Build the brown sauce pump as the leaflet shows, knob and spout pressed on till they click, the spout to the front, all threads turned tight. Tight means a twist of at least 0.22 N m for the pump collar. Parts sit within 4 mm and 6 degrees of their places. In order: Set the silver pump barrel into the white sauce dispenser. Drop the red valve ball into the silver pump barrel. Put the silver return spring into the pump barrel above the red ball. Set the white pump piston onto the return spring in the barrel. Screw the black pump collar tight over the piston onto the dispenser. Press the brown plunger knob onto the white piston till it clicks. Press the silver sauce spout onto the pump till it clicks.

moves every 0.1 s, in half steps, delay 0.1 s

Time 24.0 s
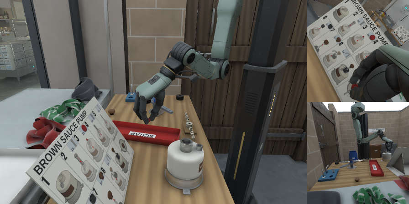C523 R501584404493600506410496457005t519544649i531570650m508566649r486552567e581553483

R577512440493504492500
R584514450495504494500
R587516467495504494500
R584516485495504494500
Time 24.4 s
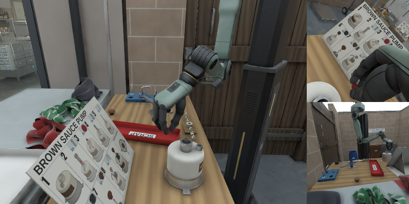C523 R519587393497600502408498461005t519544649i531570650m508566649r486552567e584553482

R566512495496502495500
R544508498498500496500
R520506500
R504502498
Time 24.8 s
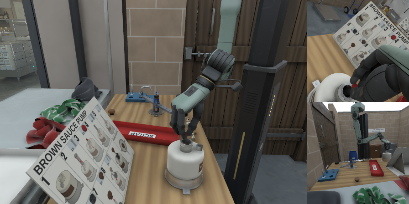C523 R530589392499600500408499462005t519544649i531570650m508566649r486552567e587554485

hold
hold
R502506501
R502512501
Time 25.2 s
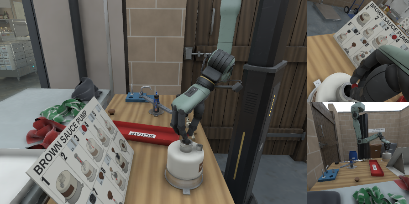C523 R530590392500600500408500462005t519544649i531570650m508566649r486552567e587554485

R502514501
R502512501t502507498i499493498m500499500
Rt501502499i500498499
R500502500500502500500t500499500i500501500m500501500
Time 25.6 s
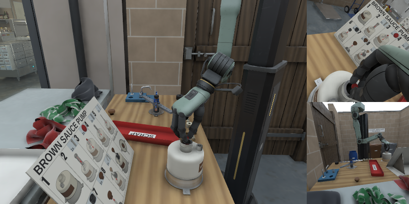C523 R530592392500600500408500462006t519544649i531570651m508567650r486552567e587554486

hold
Ri499501500
Rt500499500m500502500
Rt500497500i500503500m500504500
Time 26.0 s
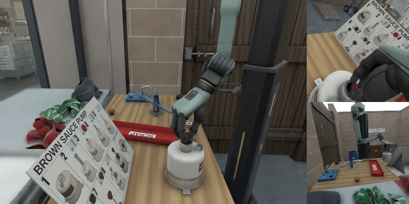C523 R530592392500600500407500463009t519542649i531572651m508568649r486552567e587554486

Rt500493500i500506499m500509500r500499503
Rt501491499i500508499m500510500r500499506
Rt501494500i500505500r500499506
Ri500501500r500499506
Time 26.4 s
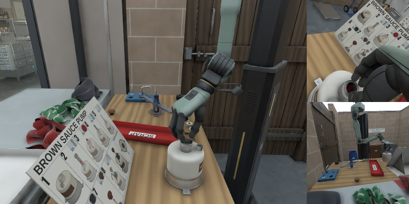C523 R530592392500600500407500463026t519534648i531580650m508578649r486551573e587554486

R497498500t500498500i500501500r500499505
R491486506t500498500i500502500m500502501r500498505
R476476512t500498500i500502500
R449474525
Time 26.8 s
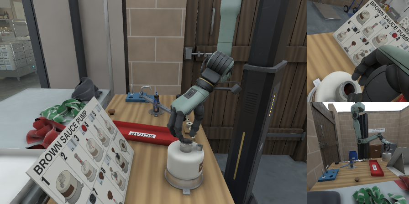C523 R527589393500600500407500463030t519532649i531581650m508580650r486548579e586554486

R429478542
R428488563
R436494579
R446498587
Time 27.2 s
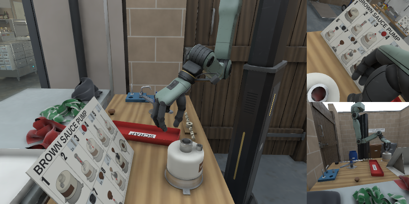C523 R512586406500600500407500462030t519532649i531581650m508581650r486548579e586554489

R452500591
R455502594
R457506595
R460508595
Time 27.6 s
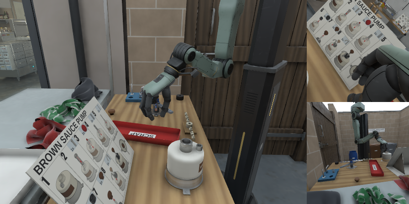C523 R502587427500600499407500462030t519532649i531581650m508581650r486548579e591555496

R461506596
R463506597
R466508597
R467508595
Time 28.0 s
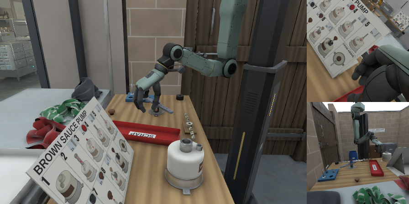C523 R494588449500600499407500462030t519532649i531581650m508581650r486548579e596554498

R467510598
R469510599
R470510597
R472512599
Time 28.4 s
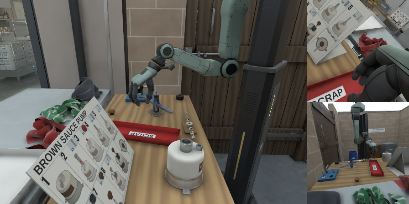C523 R487590471500600499407500462030t519532649i531581650m508581650r486548579e596554496

R473512600
R474512598
R474512598
R476512599501500498500
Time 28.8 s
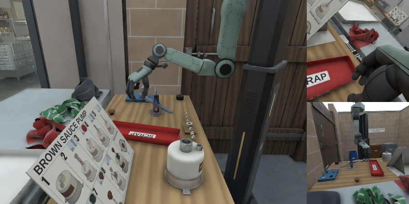C523 R481593493500600499407499462030t519532649i531581650m508581650r486548579e590555496

R478514600
R478514600
R480514600
R482514601
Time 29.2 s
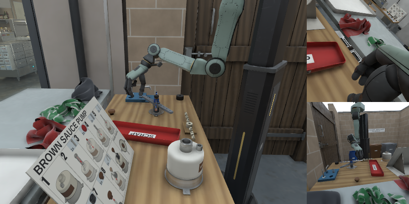C523 R477596515500600499407500462030t519532649i531581650m508581650r486548579e581554500

R485516601
R486516599
R488516600
R489516602
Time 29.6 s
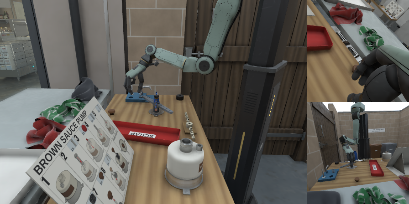C523 R473600538501600499407500462030t519532649i531581650m508581650r486548579e571552508

R492518601
R495520601
R498520600
R503522600
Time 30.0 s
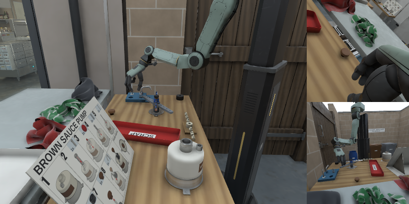C523 R472604560501600499407500462030t519532649i531581650m508581650r486548579e563547521

R514526598
R528528586
R537528570
R533522549
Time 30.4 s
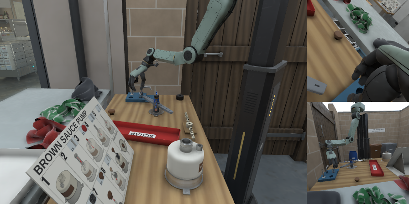C523 R478611580500600499407500462030t519532649i531581650m508581650r486548579e560543532

R522514531
R510506513
R503502502
hold
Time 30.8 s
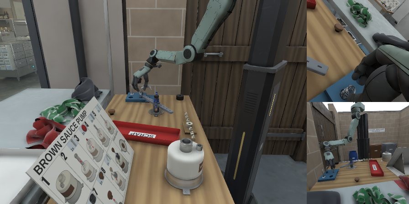C523 R481613584500600500407500462030t519532649i531581650m508581650r486548579e560542534

hold
R500514500
R498526499t500502500i500498500m500498500
R497528498502498501500t500505500i500495500m500494500
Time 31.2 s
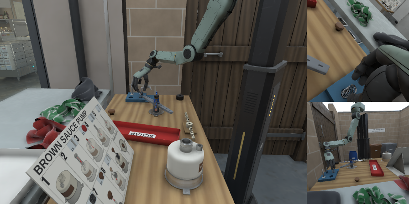C523 R481616584501600500407500462030t519532649i531581650m508580650r486548579e560542535

R497524498t500505500
R500516500t500505500i500495500m500494500
R500504500500502500500t500504500i500495500m500494500
Rt500504500i500495500m500494500
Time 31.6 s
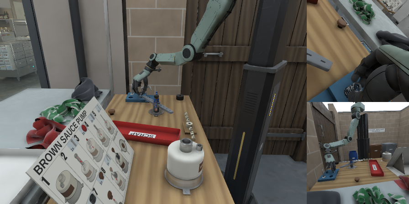C523 R480619584500600500407500462018t520537649i531574650m508574651r486548579e559541535

Rt500499500i500495500m500500499
Ri500494500
Rt500505499i500499500m500496499
Rt501510498i499499499m500494499r500500499
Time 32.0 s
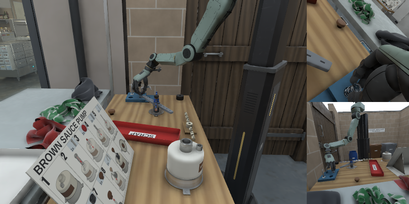C523 R480619584500600500407500462017t519536649i531570651m508573650r486548579e559541535

Rr500500496
R500498500t501510498i499497499m500494498
R500482500r500500496
R498464496i500496499r500500497
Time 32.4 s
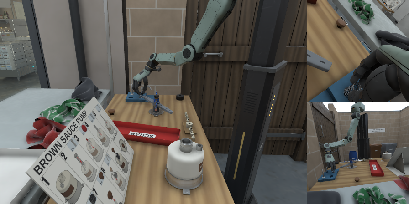C523 R480617584500600500407500462015t520538649i530571650m508572651r486548575e559542535

R487458480r500500497
R473460460t500510497m500493497r500501497
R465462437r500501497
R467464421r500501497
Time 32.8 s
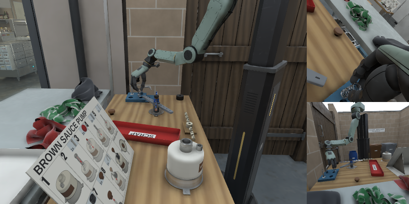C523 R475608575500600500407500462014t520538649i531571650m508572651r486549571e560544529

R478468409t500511497i499496498r500501497
R487468403499500502500m499492497
R498472402r500501498
R503474402r500502499
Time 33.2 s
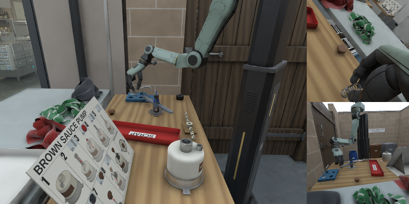C523 R472601554500600501407500463014t520538649i531571650m508572651r486550568e565549516

R506476402
R507478400
R511478401
R516478402
